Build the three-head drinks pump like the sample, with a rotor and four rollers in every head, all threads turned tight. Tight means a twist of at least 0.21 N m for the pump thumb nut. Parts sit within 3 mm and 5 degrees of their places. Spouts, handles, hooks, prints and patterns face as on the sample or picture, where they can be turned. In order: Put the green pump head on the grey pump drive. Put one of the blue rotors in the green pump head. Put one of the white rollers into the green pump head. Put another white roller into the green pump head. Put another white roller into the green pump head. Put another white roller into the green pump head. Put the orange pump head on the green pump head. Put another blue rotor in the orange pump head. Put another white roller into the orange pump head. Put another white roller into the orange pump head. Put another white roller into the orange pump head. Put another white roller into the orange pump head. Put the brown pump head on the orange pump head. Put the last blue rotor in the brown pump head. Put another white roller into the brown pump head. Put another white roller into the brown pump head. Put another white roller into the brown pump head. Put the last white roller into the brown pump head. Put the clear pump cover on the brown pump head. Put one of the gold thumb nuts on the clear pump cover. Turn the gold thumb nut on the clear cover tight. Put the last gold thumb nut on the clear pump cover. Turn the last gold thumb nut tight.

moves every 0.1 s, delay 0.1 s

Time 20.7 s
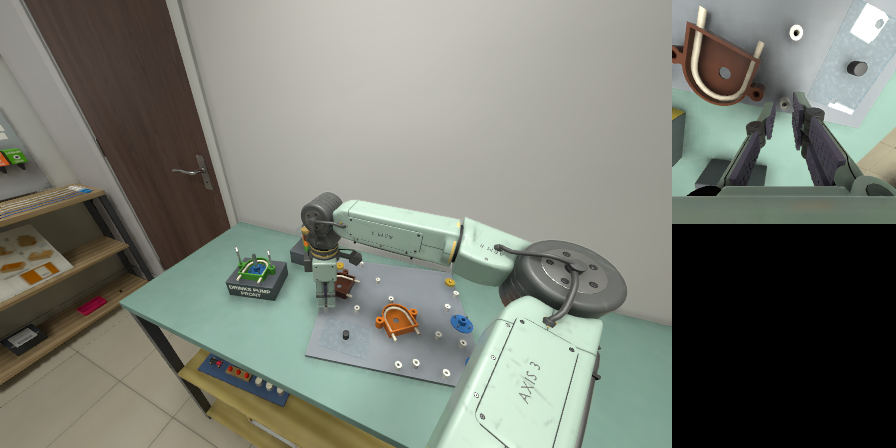C531 R495616350500600500504500400020e571556302

R500509500501500500488
R500504500
R500502500
hold
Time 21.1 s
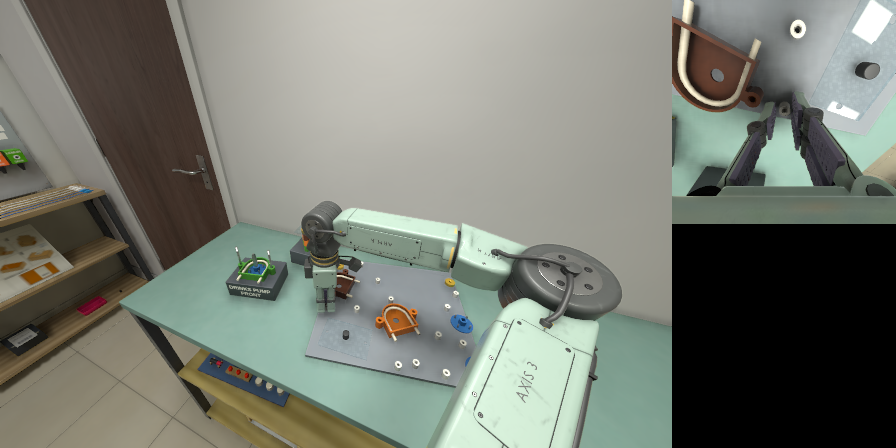C531 R495620350500600500504500400016e571557302

hold
hold
R500500500500500500497
hold
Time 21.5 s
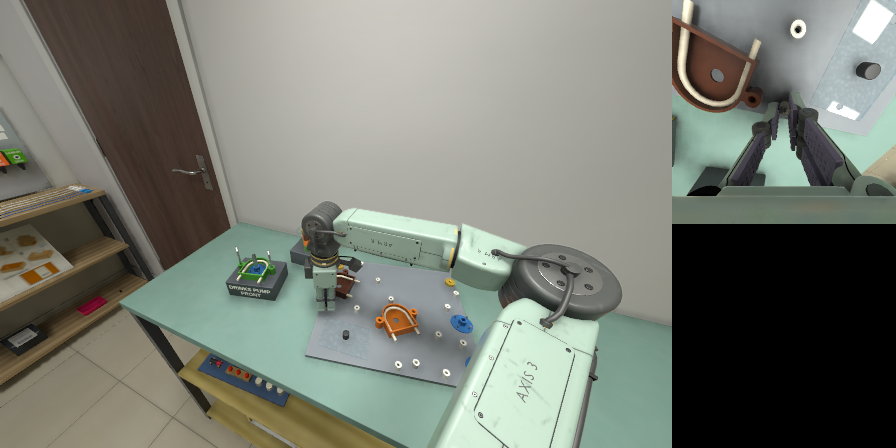C531 R495620350500600501504501400011e571557302

hold
R498487501500499500500
R493473503500498500500
R482464507500496500500
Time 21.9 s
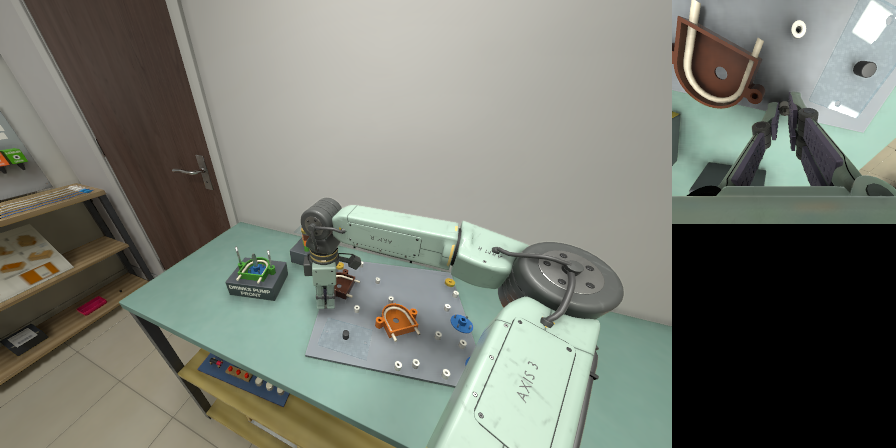C531 R494617350500600501505501400011e571556302

R470462511499495500500
R462464514499494500500e466487523
R459468515500494500500e462489524
R458470516500494500500e459489523
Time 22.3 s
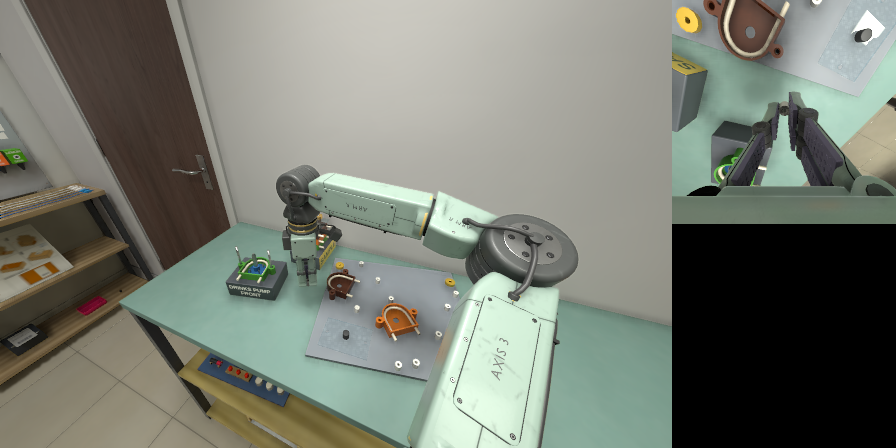C531 R481601355500600500513500401010e561549309

R457472516501494500500e457489521
R455475516501494500500
R454478517500494500500
R453482518500494500500
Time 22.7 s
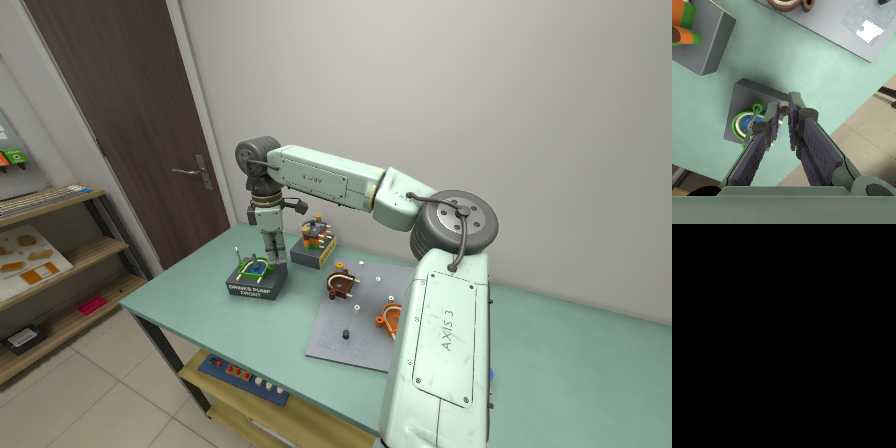C531 R462589362500600500522500402010e542545318

R453487518501495500500
R460498515501496500500
R470508512501496501500
R482522508501497501500
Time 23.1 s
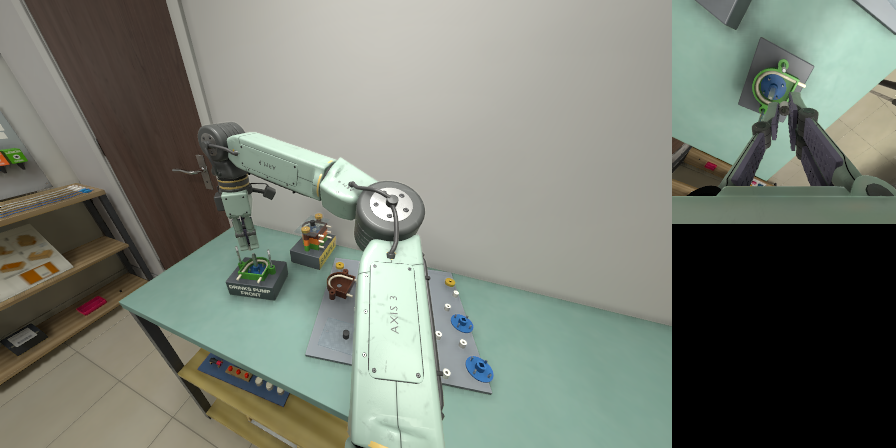C531 R443585369501600499529499404010e520544324

R492532504501498500500
R498535501
R500532501
R501519500
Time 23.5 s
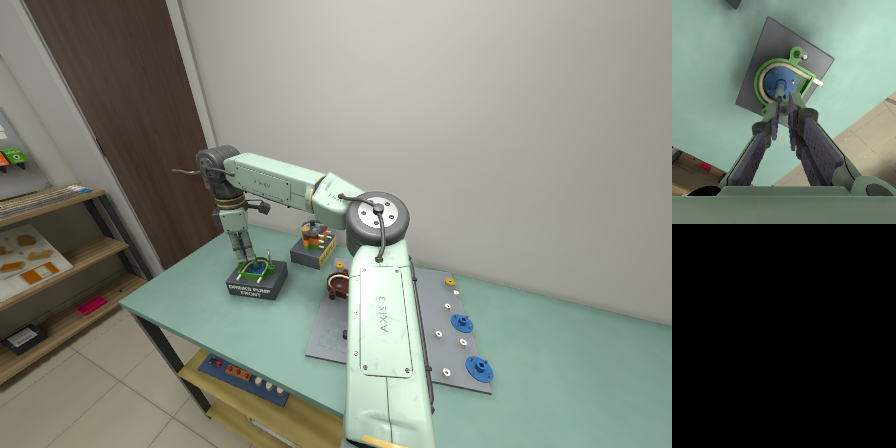C531 R439598370501600500532500405010e517549327

hold
R500500500
hold
R500501500
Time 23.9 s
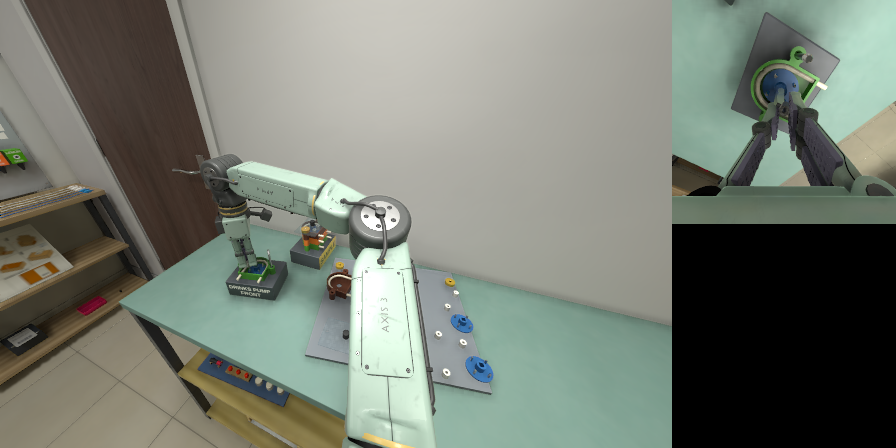C531 R440601371500600500531500405010e518551328

R500504500
R500508500
R500509500
R500507500
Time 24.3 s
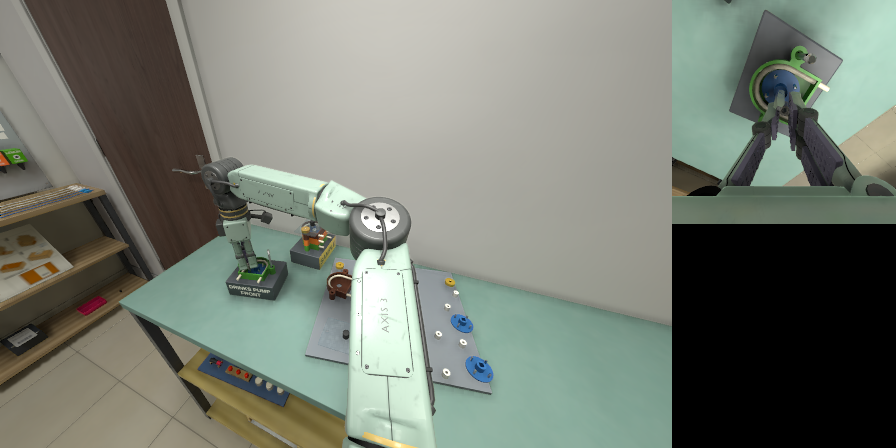C531 R440604371500600500531500405010e518552328

hold
hold
R500500500
hold
R500500500500500500506
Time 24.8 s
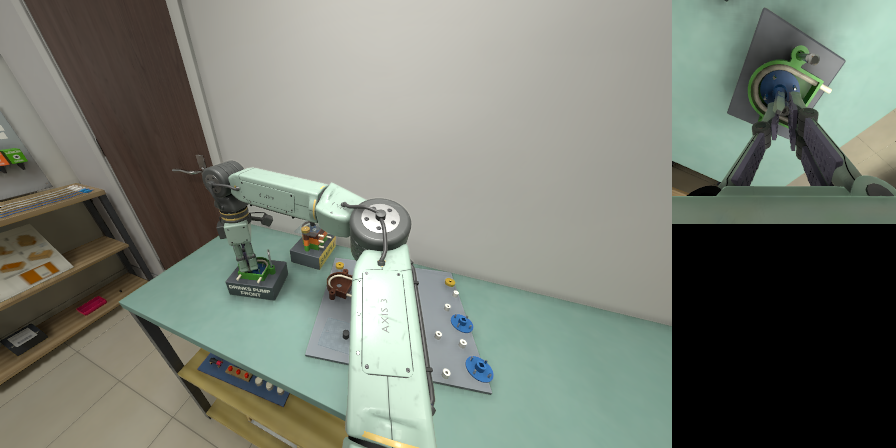C531 R440605371500600500531500405010e519553328

hold
hold
hold
R500497500
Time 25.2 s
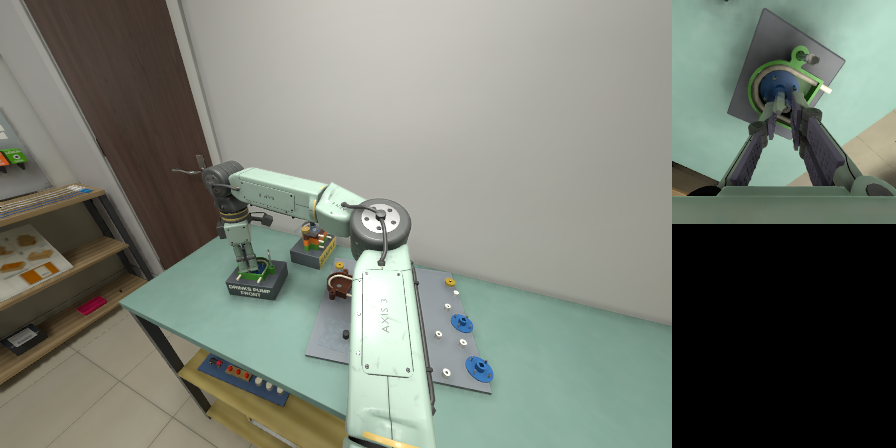C531 R440605371500600500531500405017e519553328

R500481500
R500464500500499500500
R501458499500497500500
R505462498500495500504e498488495
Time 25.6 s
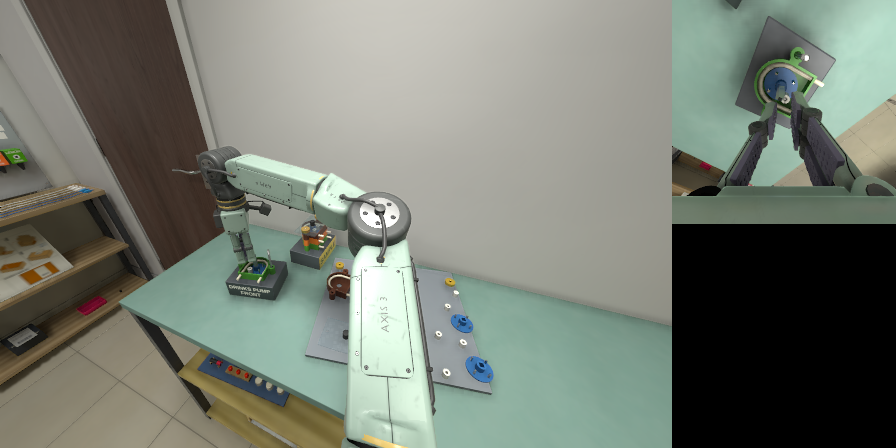C531 R440595371500600500532500405017e517549327

R516473495500492500500
R529484492500489500500
R541497488500486500500
R549505486500483500500
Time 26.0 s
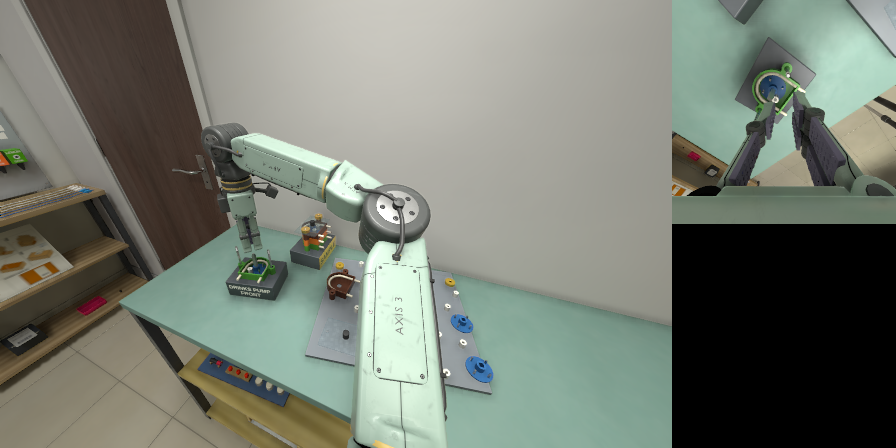C531 R448585368500600501545500411021e522545324

R552512485499481500500
R551515484499481500500
R551519484499481499500
R550520485499481499500e546520482
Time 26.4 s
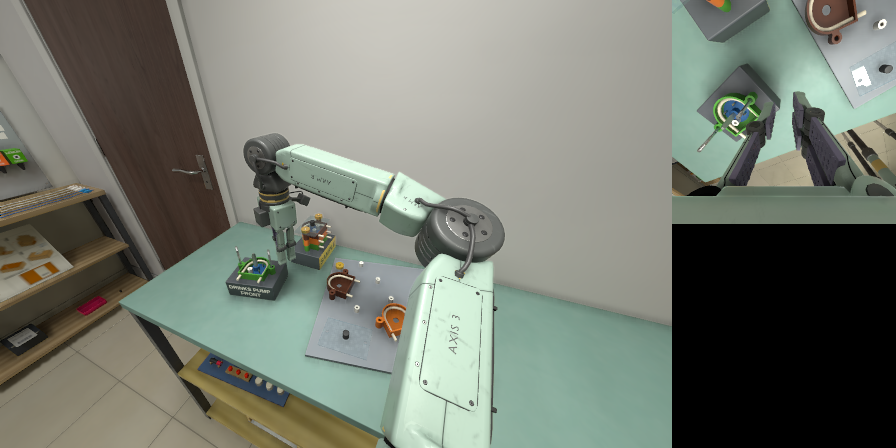C531 R470590361499600501568501426021e545548318

R549522485499481499500e544524481
R550523485499481500500
R547524486500482500500e539514471
R548526486500482499500e538508465
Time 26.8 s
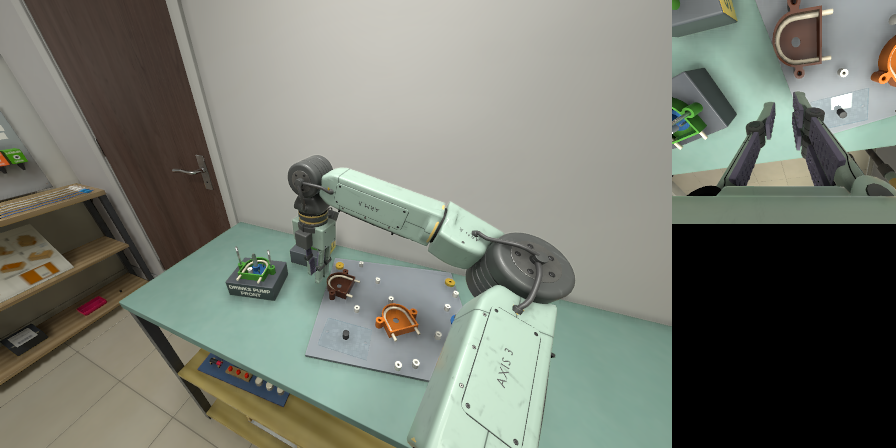C531 R492599355499600501586501448021e564557309

R546527486499482499500e533511467
R542528487499482500500e530520470
R534527490499485500500e524523476
R522521493500489499500
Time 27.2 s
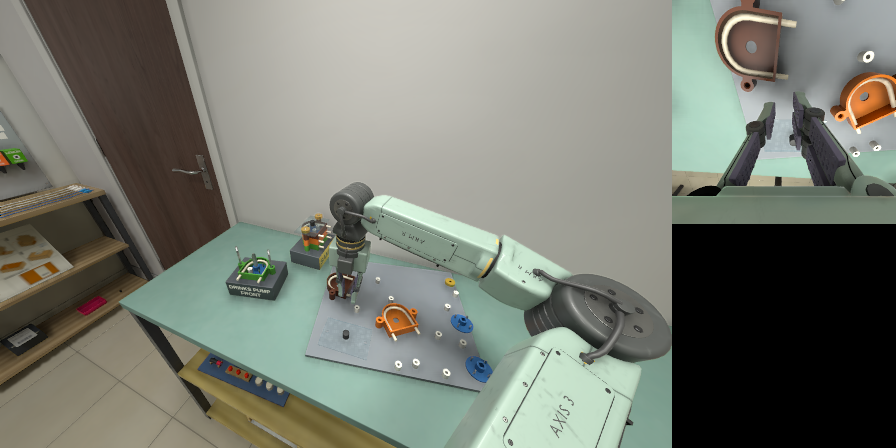C531 R510611349499600500596501473021e579563295

R511513496500494499500
hold
hold
hold
R500505500
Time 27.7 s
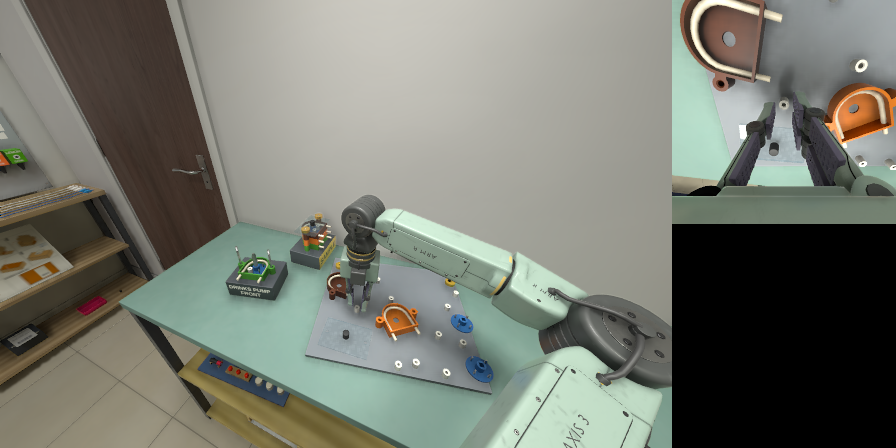C531 R515616348500600500598500480021e584568290

R499510500
R499510501
R500508501500500500488
R500505500
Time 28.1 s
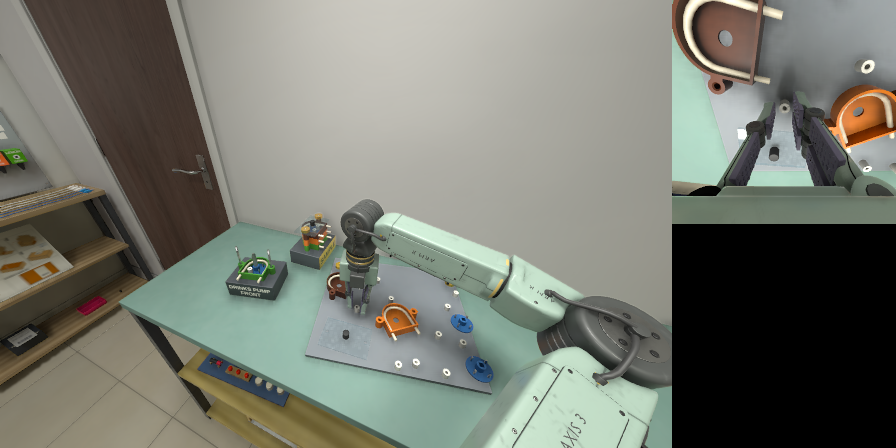C531 R514619348500600500598500480021e584569291

hold
R500501500
hold
hold
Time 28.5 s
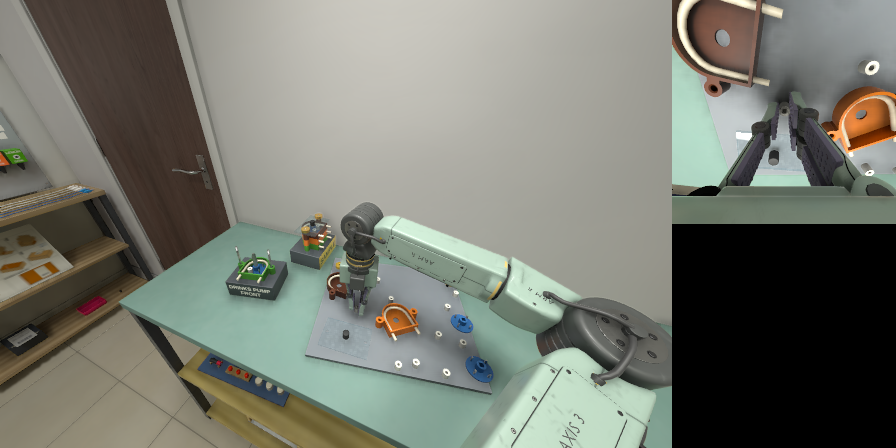C531 R515620348500600500598500480011e584570291

R498490500500498500497
R494479502500496500497
R482471507500491500497
R470469512500485500497e477476524
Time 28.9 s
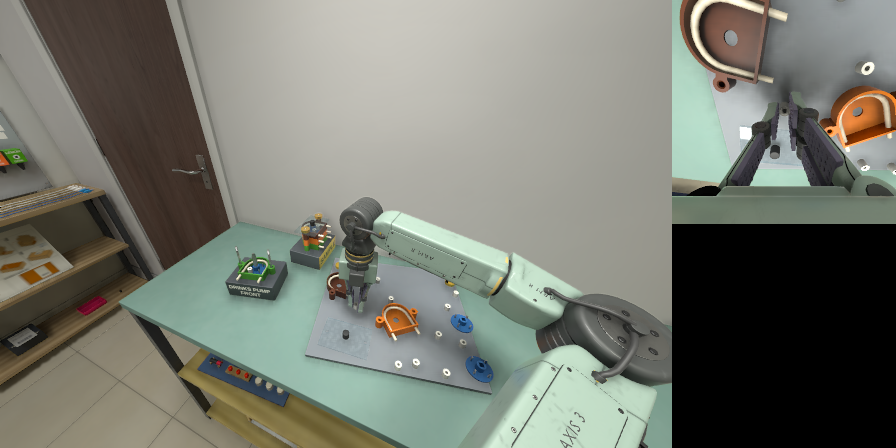C531 R513616348500600500598500483011e583567291

R462469515500482500497e470469527
R459470516500482500497e467474528
R458473517500482500497
R458475517500482500497
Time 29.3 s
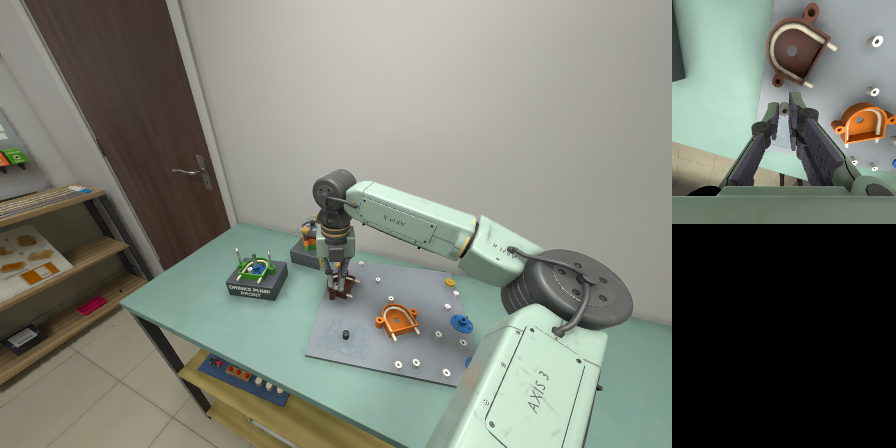C531 R499603354500600500600500507011e571557303

R457476517500482500497
R456477516500482500497
R455478517500482501497
R455480518501482501497
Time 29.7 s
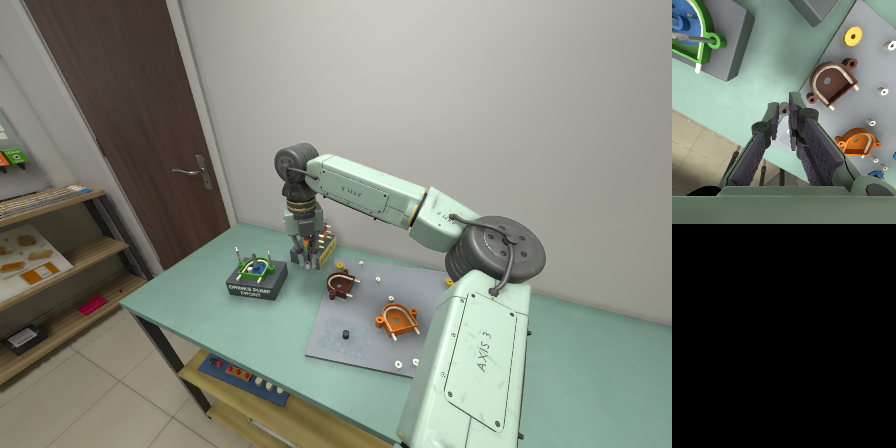C531 R480592361501600499594500533011e554552315

R455483518501483500497
R454484518501482500497
R453489518501482500497
R454495518501483500497
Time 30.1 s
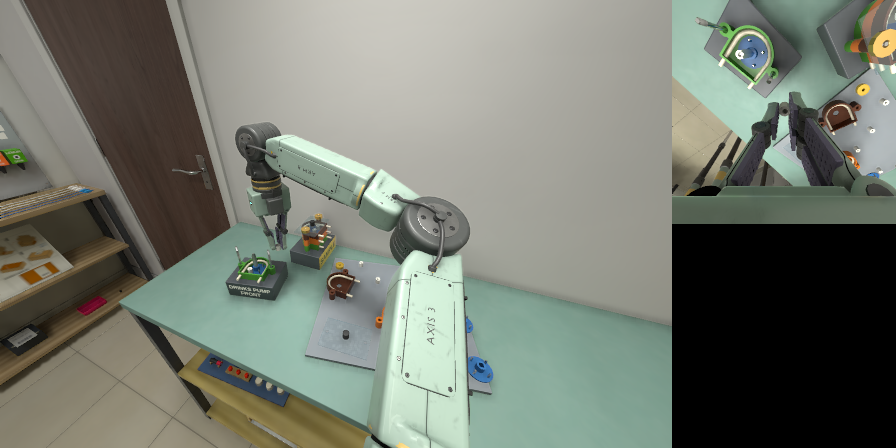C531 R460584369500600499582500557011e533549323

R459504516501484500497
R468515514501487500497
R481528509501489501497
R492537505501492501497
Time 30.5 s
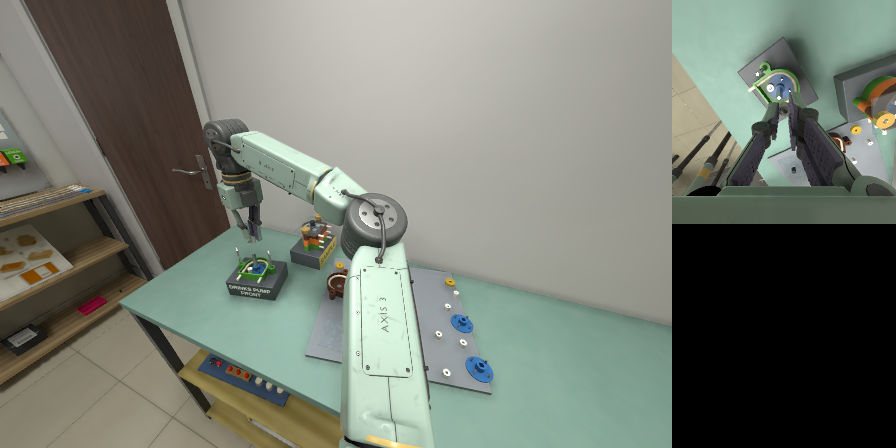C531 R443585376501600500566500575011e514551328

R498538502500496500497
R500532500500499500497
R500518500500500501505
R501506500
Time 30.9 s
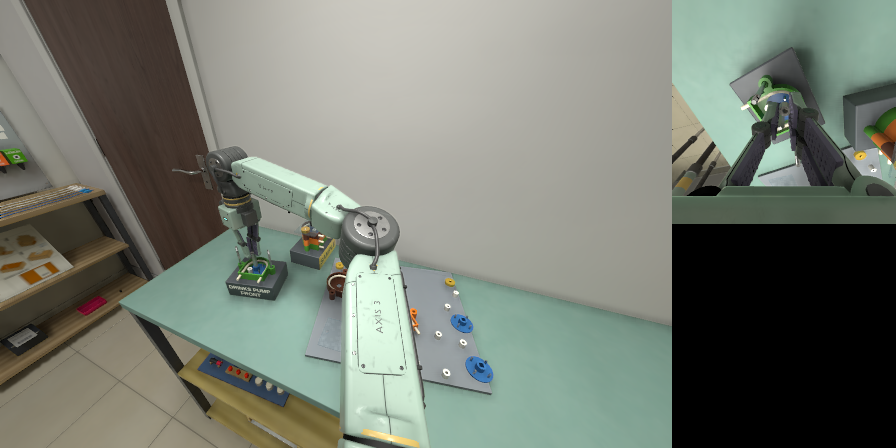C531 R440600377501600500560500580011e515558330

hold
hold
R500503501
R500507501
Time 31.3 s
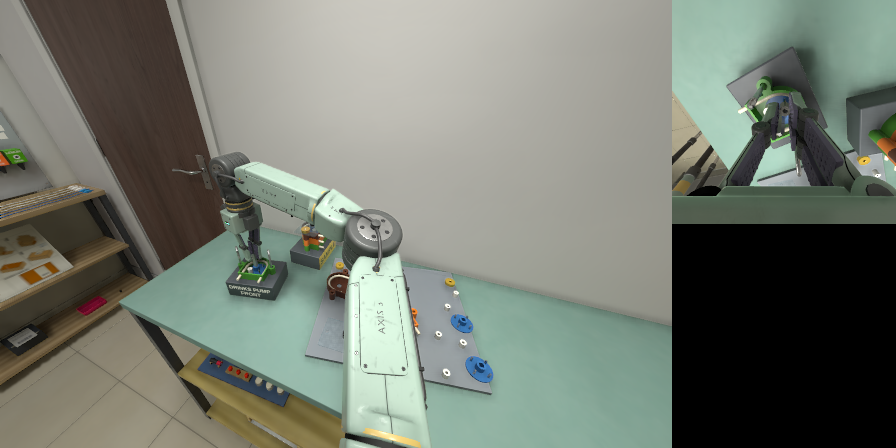C531 R440601377500600500560500580011e516559330

R500509500
R500508500
R500505500
hold
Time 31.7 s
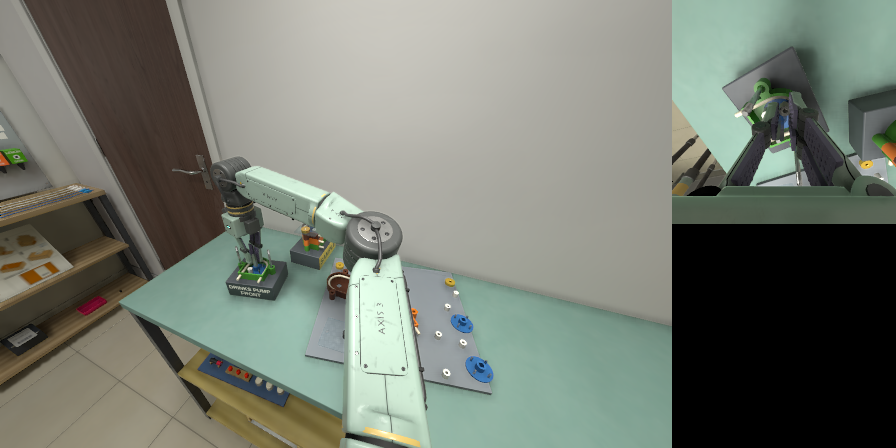C531 R440605377500600500561500580011e516560331

hold
hold
R499500500500500500510
R499500500500500500506
hold
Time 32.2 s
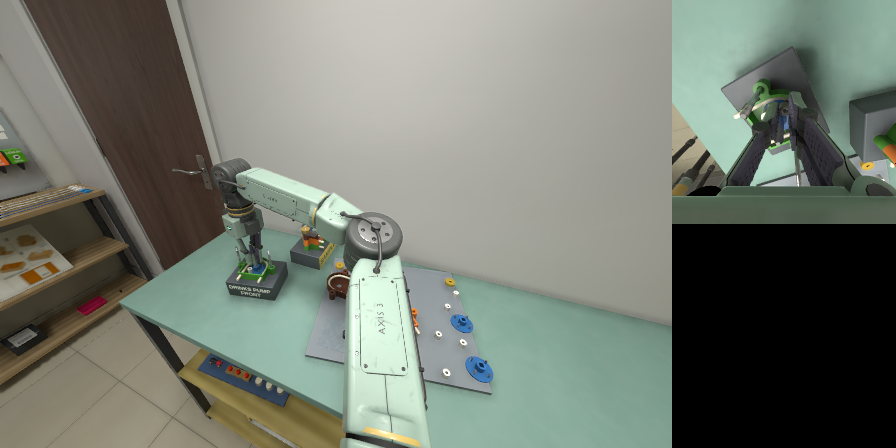C531 R440605377500600500561500580011e516560331

hold
R500490500
R500472500
R501459500501499500500
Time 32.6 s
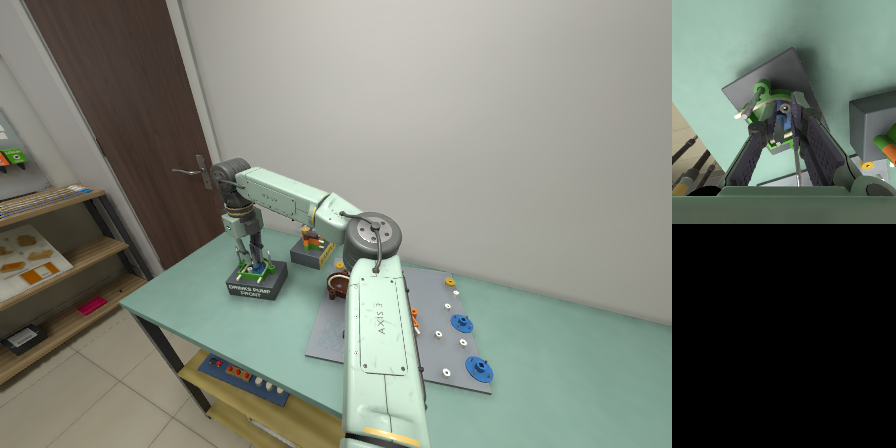C531 R440604377500600500561500580017e516560331

R504458499501496499500
R512467499500492499504
R524479499500488500500
R538490499500484500500e532502497
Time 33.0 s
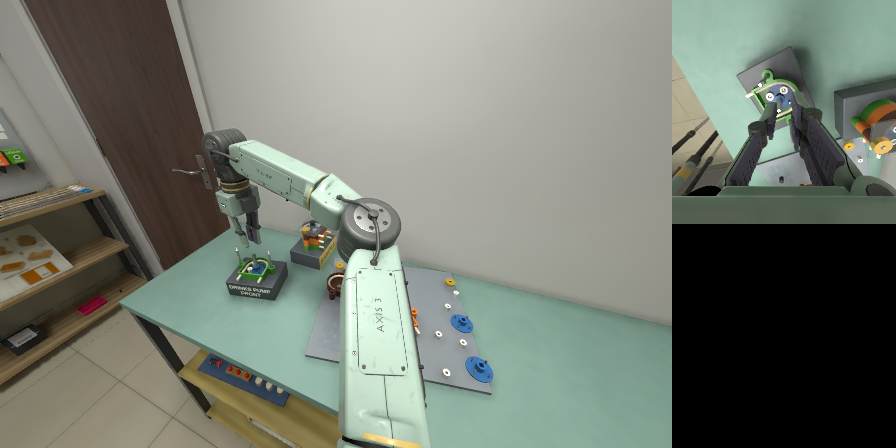C531 R442587377500600500555499583018e514552328

R549499498499480500500e542507495
R553506499499478500500e546509492
R554510498500477500500e548504487
R555513498500477499500e547500483
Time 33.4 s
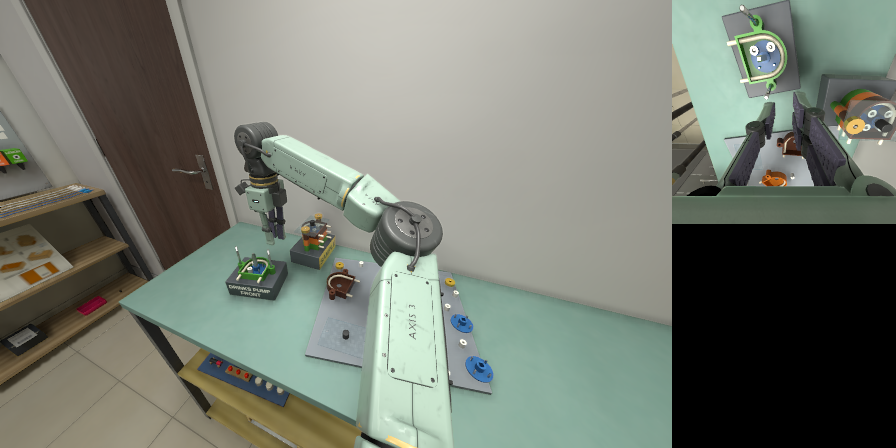C531 R462586376500600500530500595021e531554326

R555515498499477499500e544505482
R553517498499477500500e541511483
R551518498500477500500e539506479
R552518498500477500500e537505477
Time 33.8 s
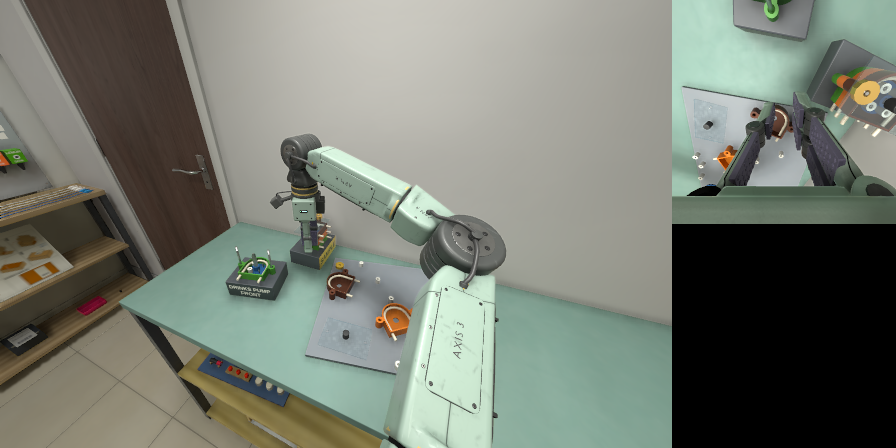C531 R485592375500600500496500600021e551556318

R553520497499477499500e534510478
R552522498499477499500e531508477
R550522498500477500500e529503474
R550523498500477500500
